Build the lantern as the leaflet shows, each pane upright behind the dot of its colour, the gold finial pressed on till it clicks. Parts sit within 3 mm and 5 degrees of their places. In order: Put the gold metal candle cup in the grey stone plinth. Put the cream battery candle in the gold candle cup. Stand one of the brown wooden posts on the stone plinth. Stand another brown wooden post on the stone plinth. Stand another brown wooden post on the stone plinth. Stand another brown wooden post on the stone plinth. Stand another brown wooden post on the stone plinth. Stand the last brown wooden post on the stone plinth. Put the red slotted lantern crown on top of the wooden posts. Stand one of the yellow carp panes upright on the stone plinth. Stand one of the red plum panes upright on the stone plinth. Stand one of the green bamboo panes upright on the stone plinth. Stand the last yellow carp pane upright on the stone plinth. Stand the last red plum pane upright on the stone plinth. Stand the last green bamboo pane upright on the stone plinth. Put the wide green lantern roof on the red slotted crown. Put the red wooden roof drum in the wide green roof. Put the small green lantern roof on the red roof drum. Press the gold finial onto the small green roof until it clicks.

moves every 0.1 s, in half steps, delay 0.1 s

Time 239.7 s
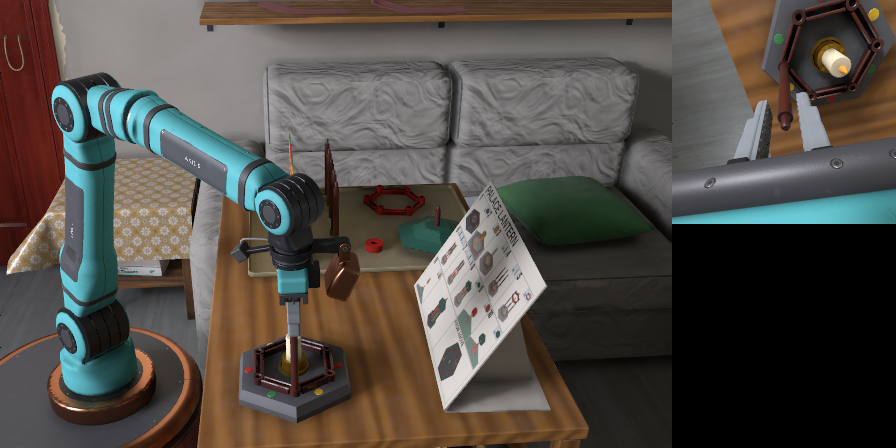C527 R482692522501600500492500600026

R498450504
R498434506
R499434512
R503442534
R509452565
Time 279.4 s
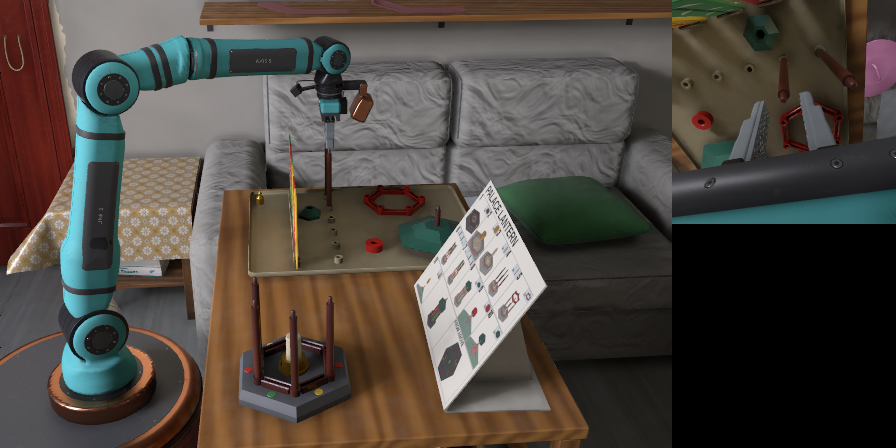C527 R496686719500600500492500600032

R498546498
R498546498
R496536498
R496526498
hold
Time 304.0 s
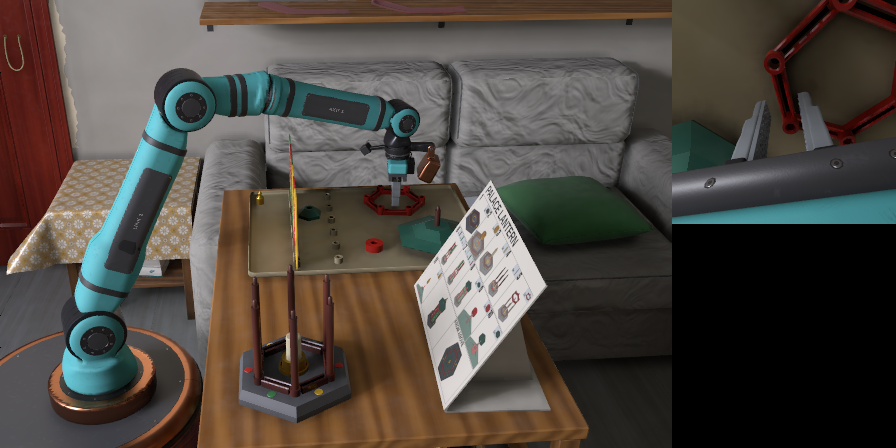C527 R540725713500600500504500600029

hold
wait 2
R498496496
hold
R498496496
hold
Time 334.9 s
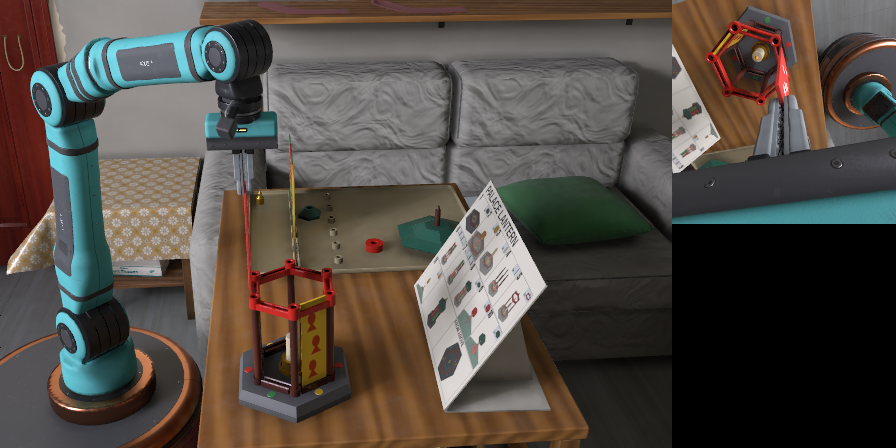C527 R462637539500600500400500492003

R514506503
R508508503
R502518504
R498534504
R498556504
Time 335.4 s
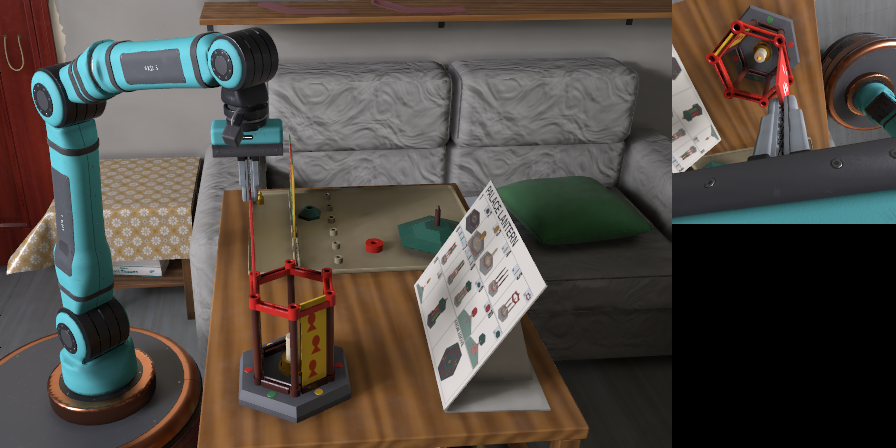C527 R464640539500600500400500492003

R498578502
R498596502
R498608502
R498610504
R498604504
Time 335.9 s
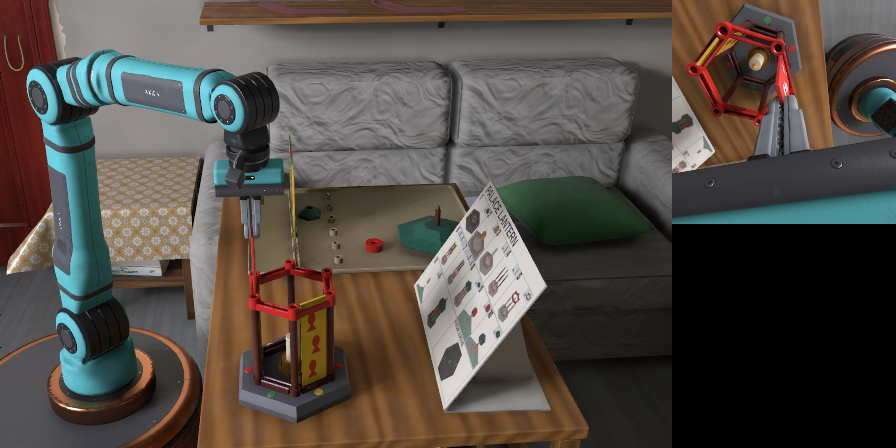C527 R464659539500600500400500492003

R498590504
R498570502
R498550502
R498536502
R498524504
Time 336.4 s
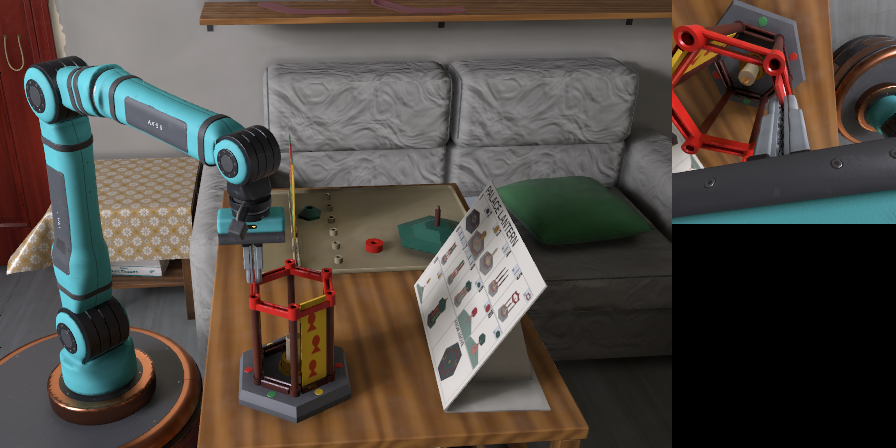C527 R464679539500600500400500492003

hold
hold
hold
R500498502500500500514
hold
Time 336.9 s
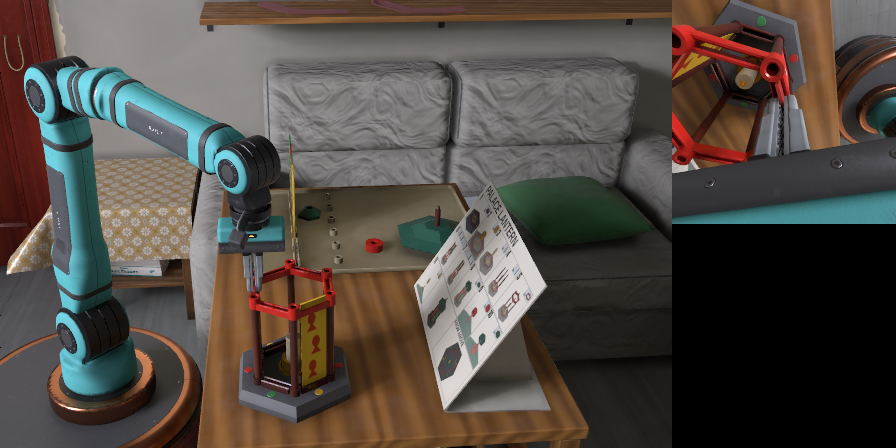C527 R464683539500600500400500492003

hold
hold
R498492504
R498474506
R499456516
R500450544
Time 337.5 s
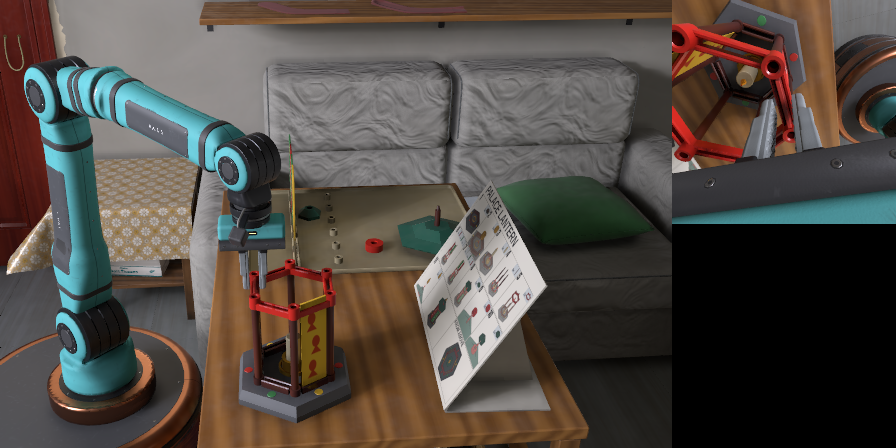C527 R464681539500600500400500492017

R504458577
R503472605
R506486621
R505496629
R505500631
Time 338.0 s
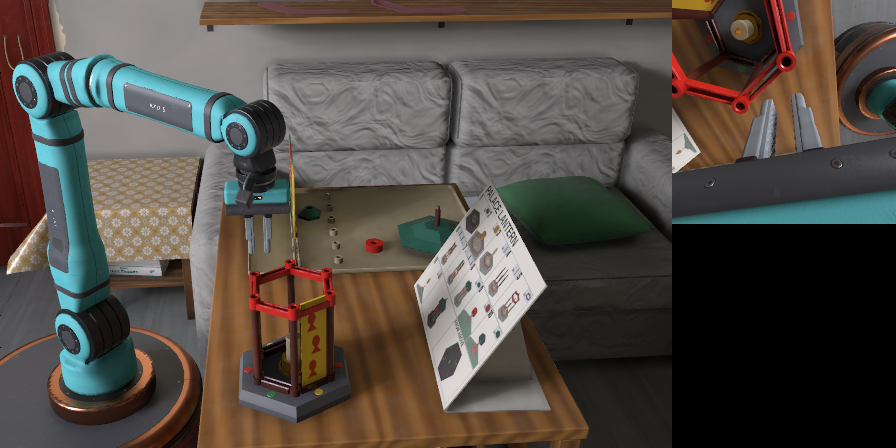C527 R465674560500600499400500492017

R505504631
R505506629502500500503
R505506631
R503504631
R503504631
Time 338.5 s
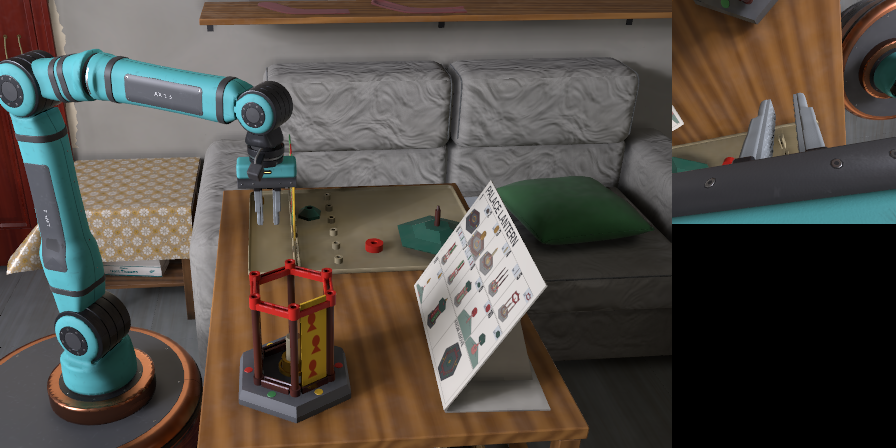C527 R467675590500600499400499492020

R506506629
R506506629
R506506629
R505504631
R505504631
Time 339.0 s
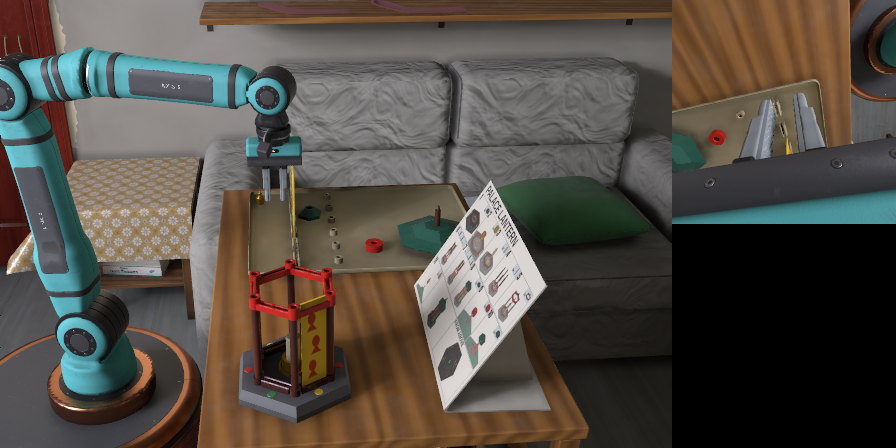C527 R468677620499600499400499492020

R505506631
R506506629
R506506629
R506506629
R506506629
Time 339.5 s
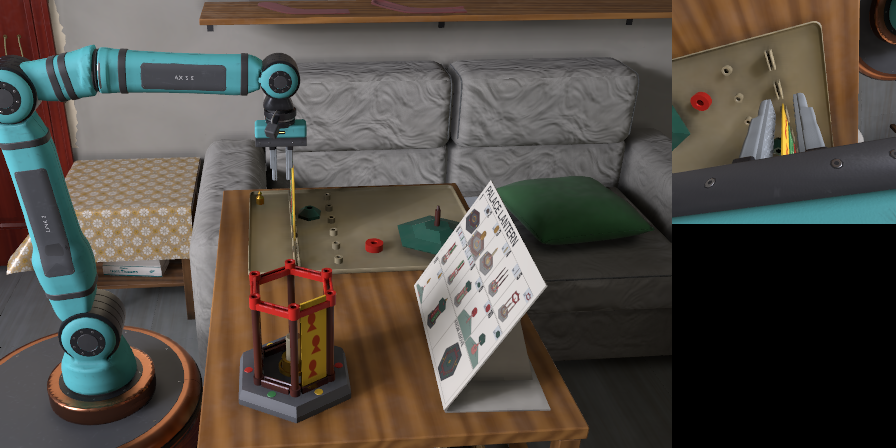C527 R470678650500600499400500492020

R506506629
R507506631
R506506629
R506508627
R504512619
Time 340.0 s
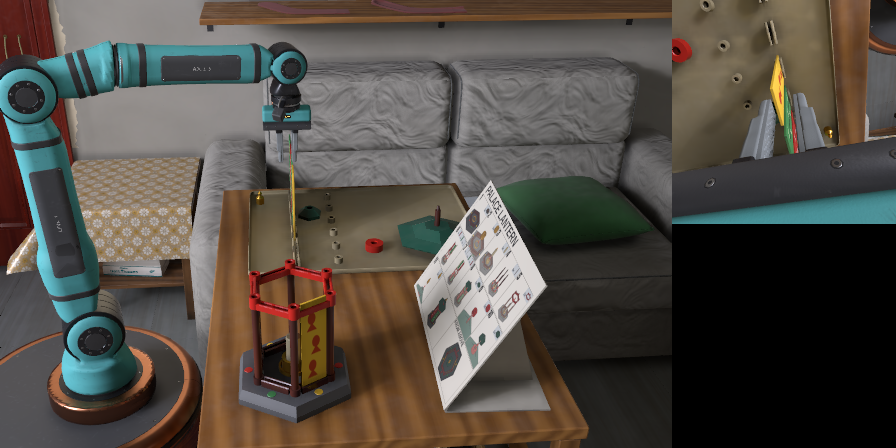C527 R471680680500600499400500492020

R504514599
R504516577
R502514548
R500512526
R499506508
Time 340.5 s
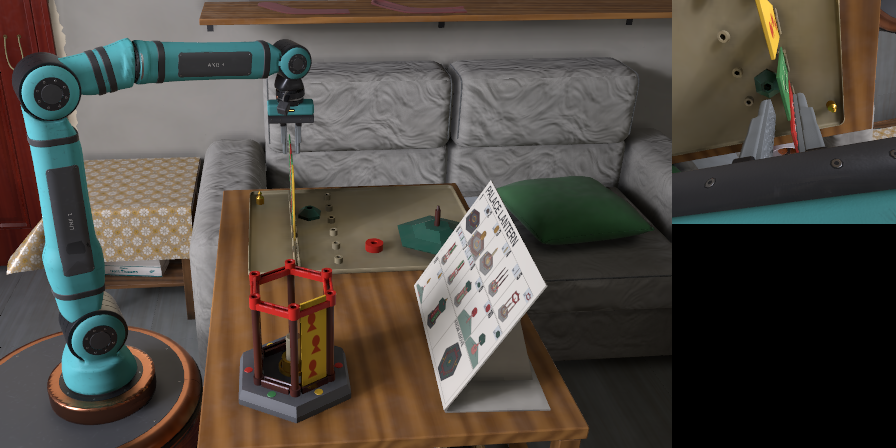C527 R472684699500600499400500492020

hold
hold
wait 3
R498498496
R497498494
hold
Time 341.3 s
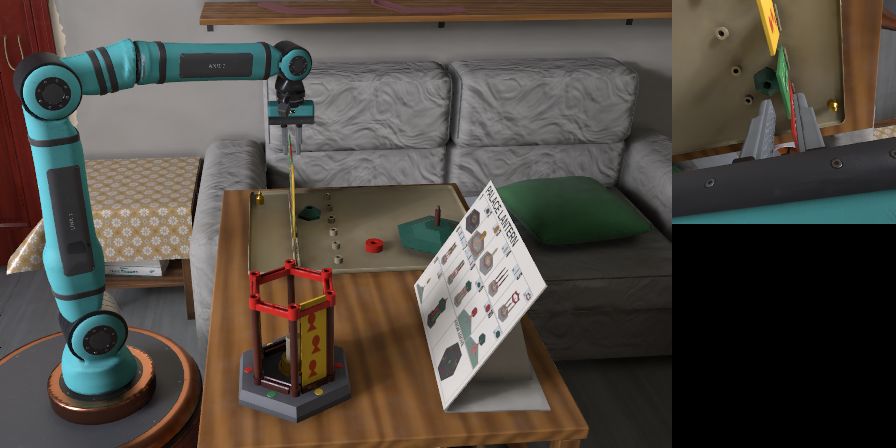C527 R473684700500600500400500492020

hold
hold
R498512500
R498524500
R498528498
R498520498
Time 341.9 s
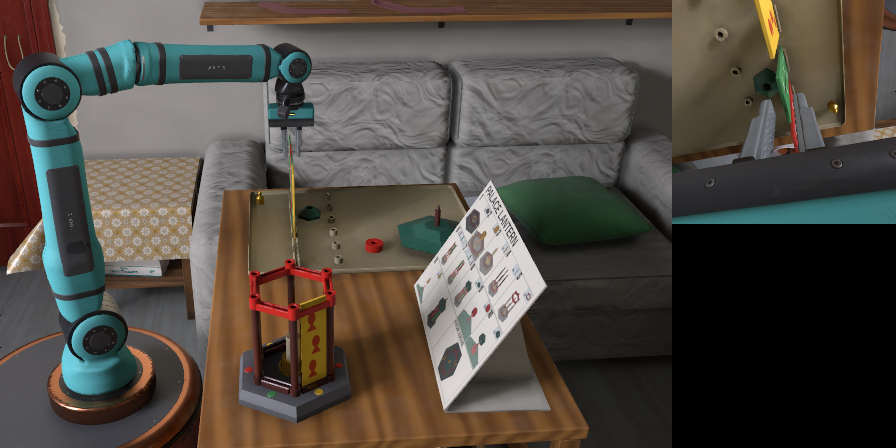C527 R473687699500600500400500492020

R498510498
hold
hold
R498496498500498500480
hold
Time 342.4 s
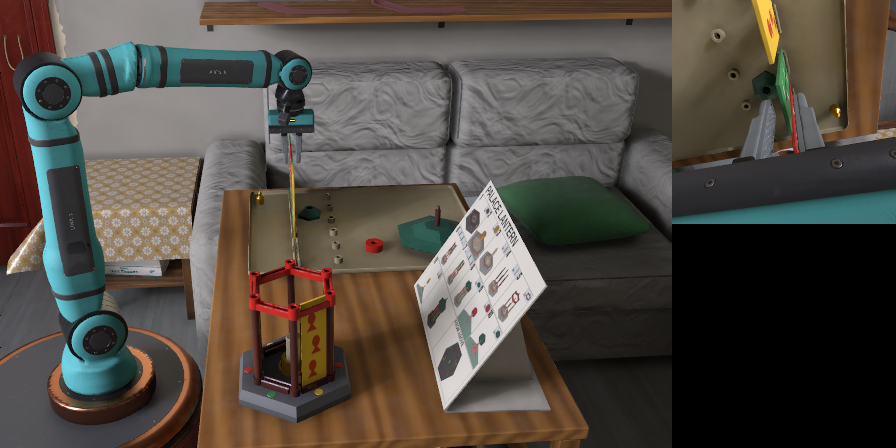C527 R473690699500600500400500492020

hold
R496498500
hold
hold
R498498498
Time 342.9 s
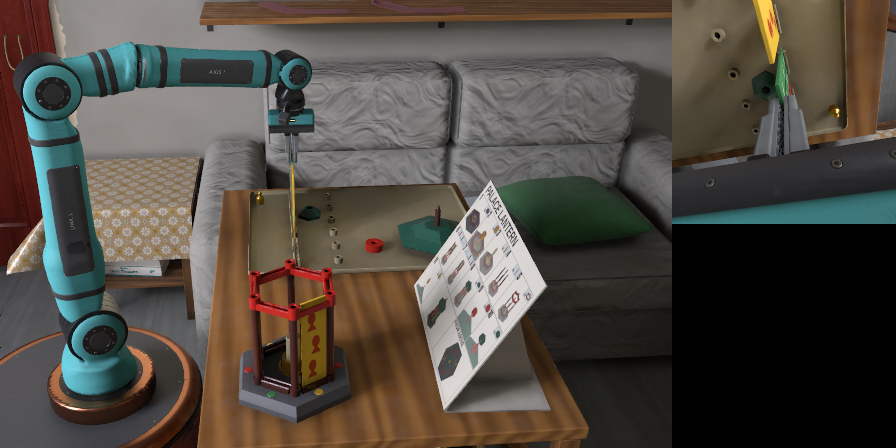C527 R472690699500600500400500491003

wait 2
R498474498
R498448498
R498420500
R496408500
R498390500
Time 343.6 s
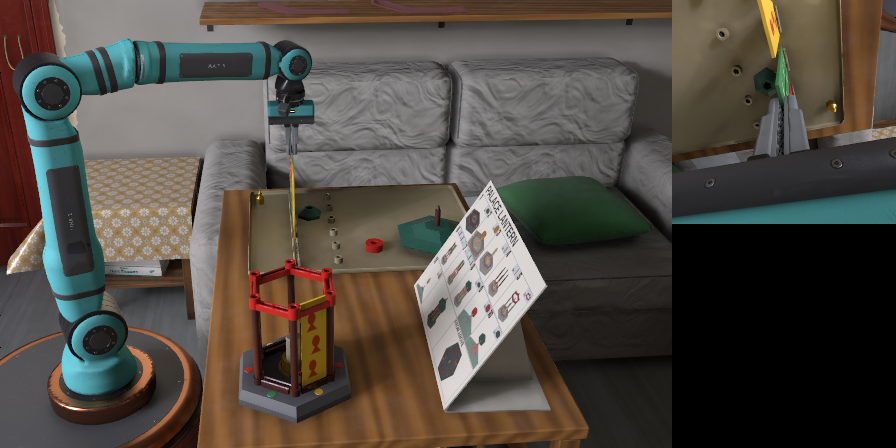C527 R473682699500600500400500491003

R498378498
R498370498
R497370494500502500500
R497372484500504500500
R499378470500508500500
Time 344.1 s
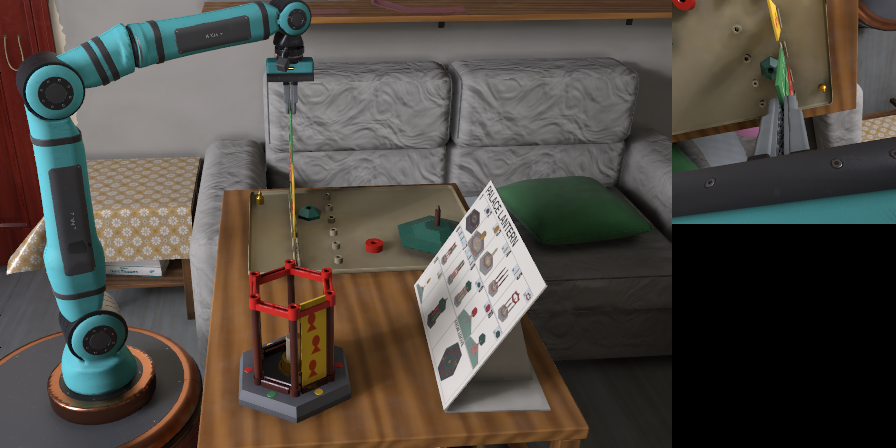C527 R473655699500600500400500491003

R498392448500518500500
R497408426500532500500
R497432404498540500500
R497454390498542500500
R499476382498542500500
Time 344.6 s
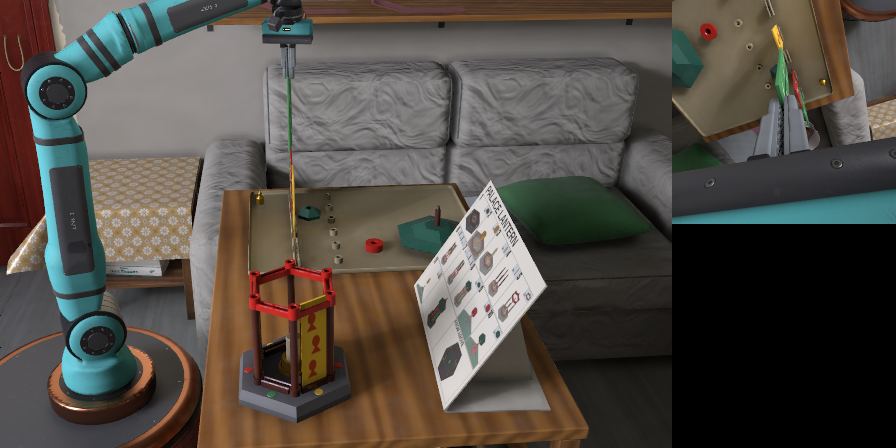C527 R472631686500600501400500509003

R497490379498544500500
R496498378498544500500
R498502377497542499500
R499504378499542498500
R498504377497542499500
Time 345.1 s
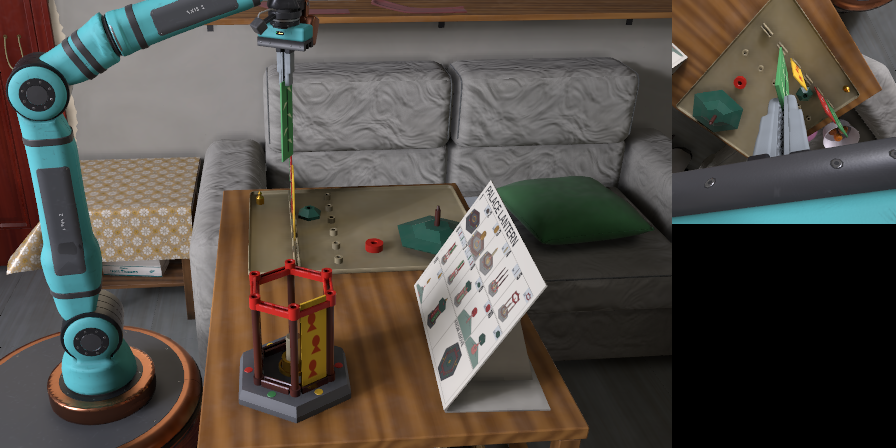C527 R472628659500600501410499543003

R498502377498542501500
R499502377498542501500
R499502378497544500500
R498504378497544500500
R497504378497542500500
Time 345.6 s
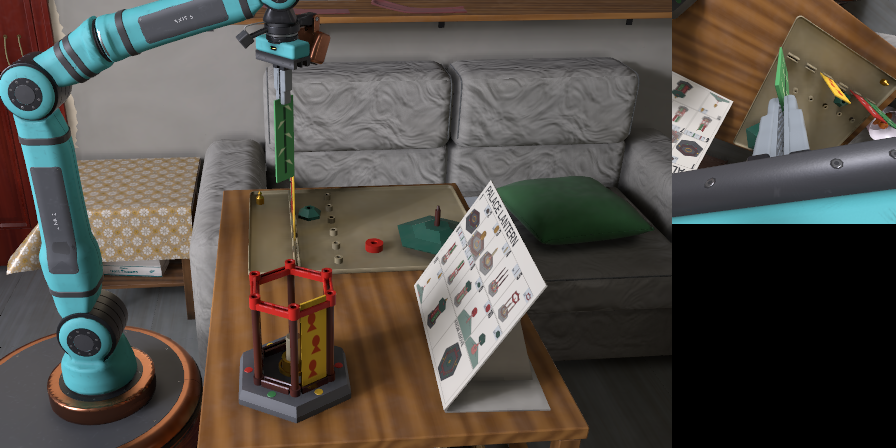C527 R473629630500600501429499571003

R500504378498542499500
R500502377498542499500
R499502377498542499500
R497502377497542501500
R498504377497544501500
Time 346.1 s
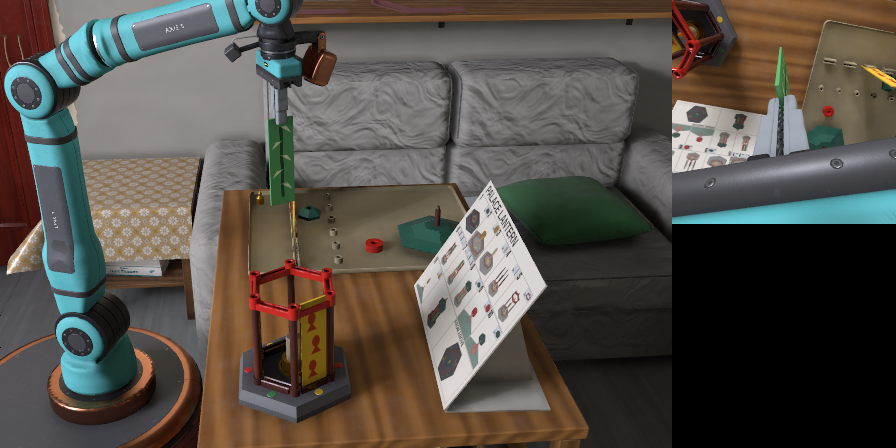C527 R472630602500600501457499590003

R498504379497544501500
R500504379498542499500
R499504379498542500500
R499504378498542500500
R497502379498542502500
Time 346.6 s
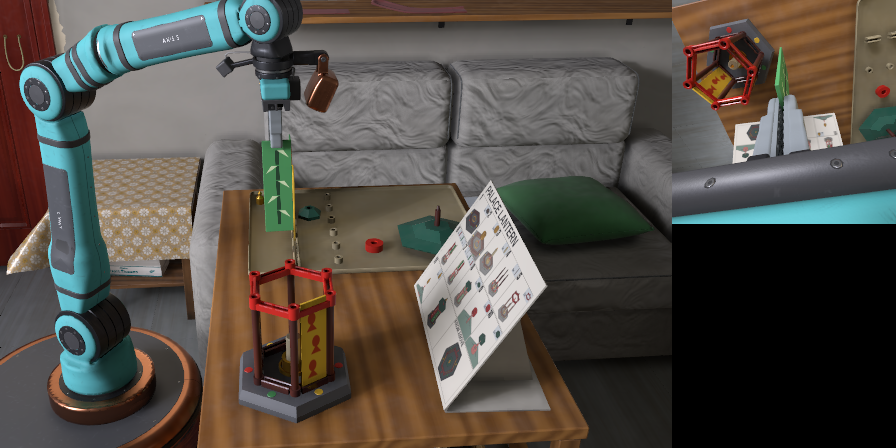C527 R473631574500600501491499600003

R499502378498542502500
R498504378498544502500
R498506379498544500500
R498508382498542500500
R499510386498538501500
